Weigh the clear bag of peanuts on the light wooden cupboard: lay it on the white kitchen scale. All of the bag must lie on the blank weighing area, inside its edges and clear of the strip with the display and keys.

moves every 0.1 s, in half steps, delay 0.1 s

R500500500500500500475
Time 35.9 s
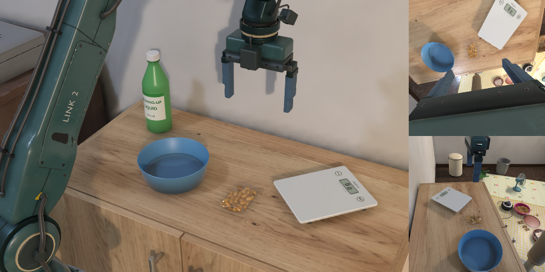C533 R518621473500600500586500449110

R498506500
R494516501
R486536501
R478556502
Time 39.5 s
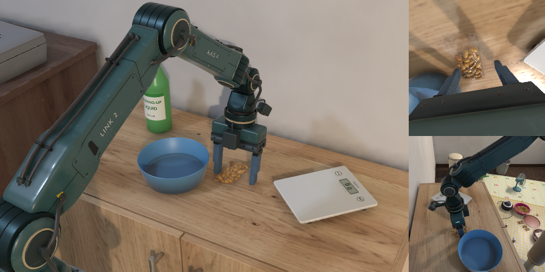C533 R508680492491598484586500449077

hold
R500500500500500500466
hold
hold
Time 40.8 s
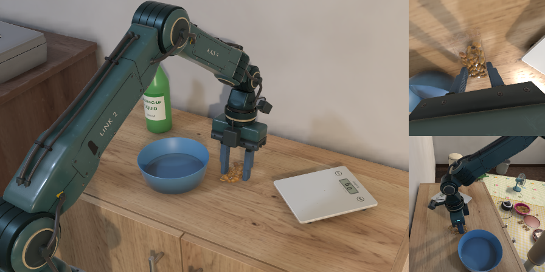C533 R509677492491598484586500449043

R505442510
R505454508
R503472506
R502486502
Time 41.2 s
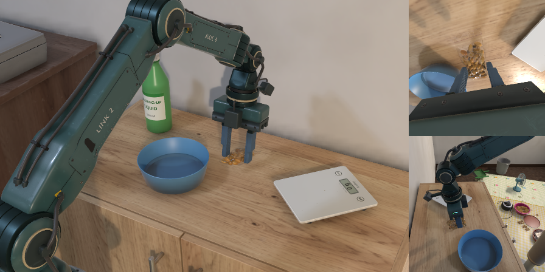C533 R510667494491598484586500449043

hold
hold
hold
hold
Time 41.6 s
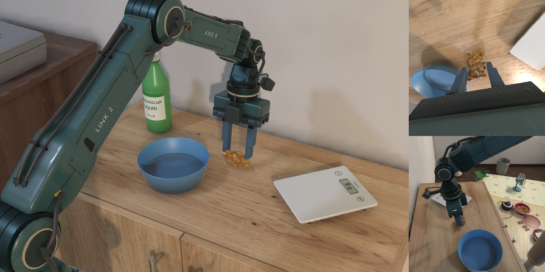C533 R510665494491598484586500449043

hold
hold
hold
hold
hold
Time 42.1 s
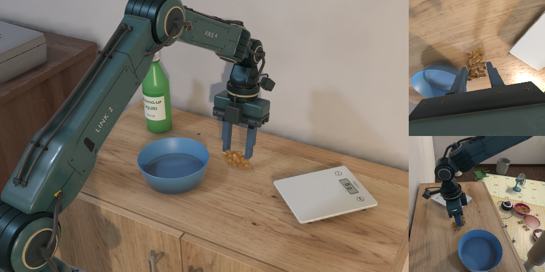C533 R510665494491598484586500449043

hold
hold
hold
hold
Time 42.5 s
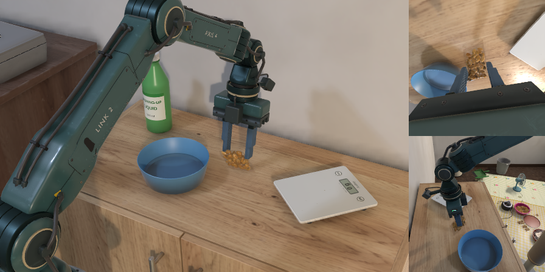C533 R510665494491598484586500449043

hold
hold
hold
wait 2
R497506494502496500500
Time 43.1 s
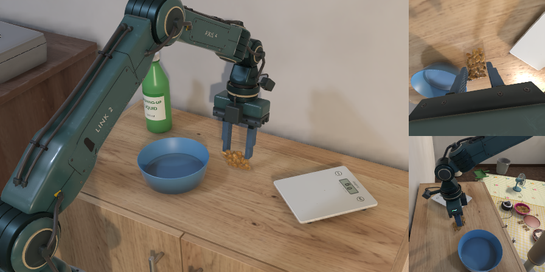C533 R510665494491598484586500449043

R497514484506490497500
R496524474510482495500
R497532468511478493500
R501540470514476495500
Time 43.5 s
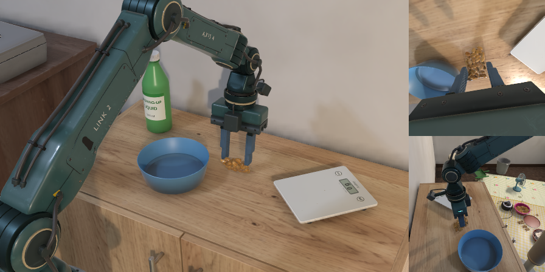C533 R509668490494599488590500456043

R504544474514476495500
R506540481514476495500
R505534486514478495500
R505522491510484497500
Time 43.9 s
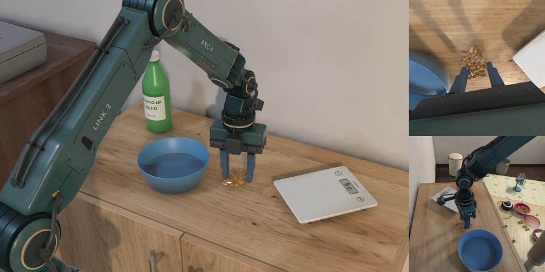C533 R510676486499600496596500471043

R504514496506492499537
hold
hold
hold
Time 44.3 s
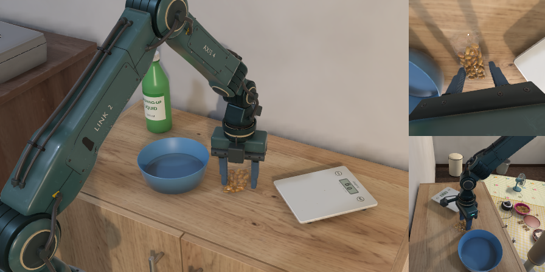C533 R510679485500600500597500476064

hold
hold
hold
hold
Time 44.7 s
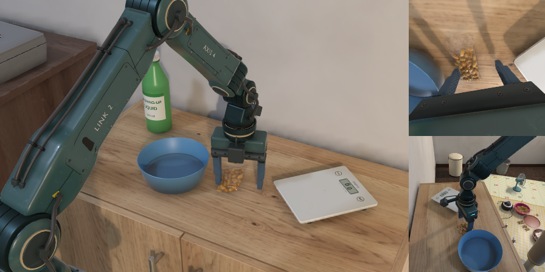C533 R510679485500600500597500476080

hold
hold
R504500498
R508500497500500500472
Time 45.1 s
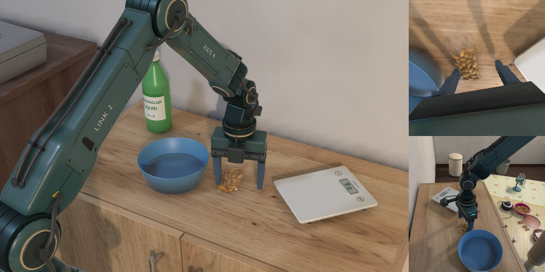C533 R510679485500600500597500476080

R508502497
R504502500
hold
hold
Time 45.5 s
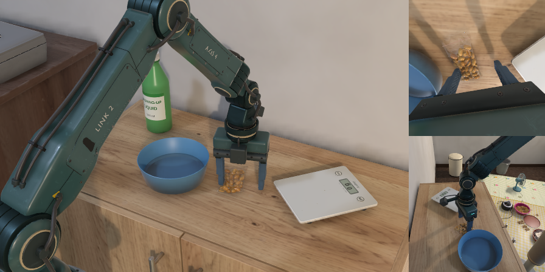C533 R511679484500600500597500476065

hold
R500498500
R500488502
R500478502500500500528
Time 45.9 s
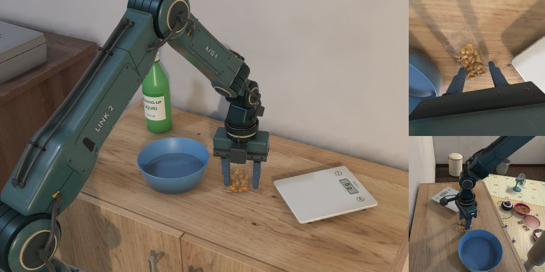C533 R511679484500600500597500476052

R499472510
R498476516
R496484520
R498490520
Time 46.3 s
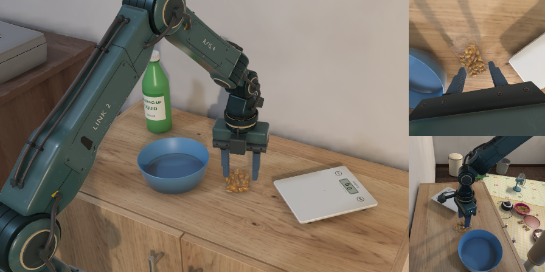C533 R511674487500600500597500476060

hold
R501500506
hold
hold
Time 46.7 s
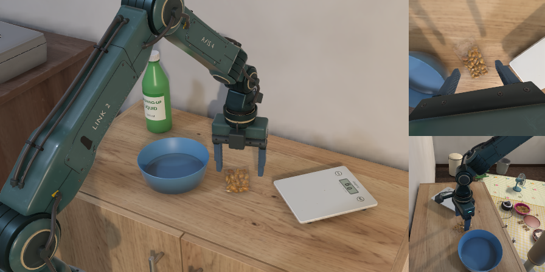C533 R511673489500600500597500476080

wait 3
R496506500500484500496
R492516503500470500500
R492530503500464500500
R496538500500470500500
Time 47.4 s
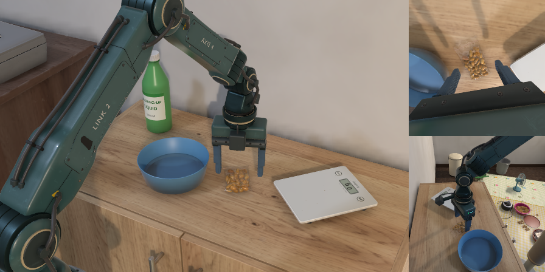C533 R510675489500600500599500486080

R498532500500480500500
R498520500
R500508500
hold
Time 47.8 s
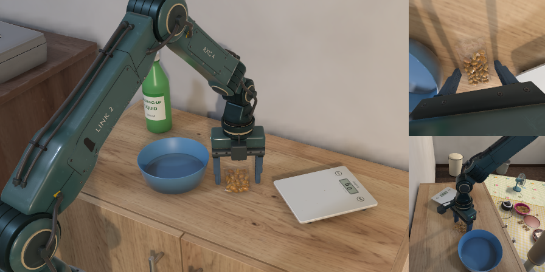C533 R510680489500600500600500500076

hold
R500500500500500500463
hold
hold
hold
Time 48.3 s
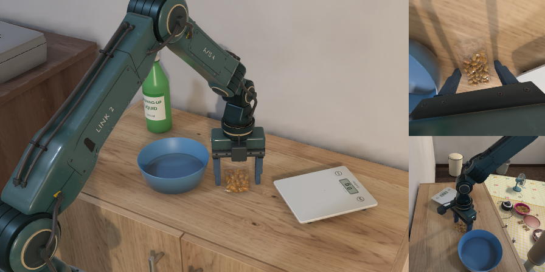C533 R510681489500600500600500501076

hold
hold
R500498500
R500490500
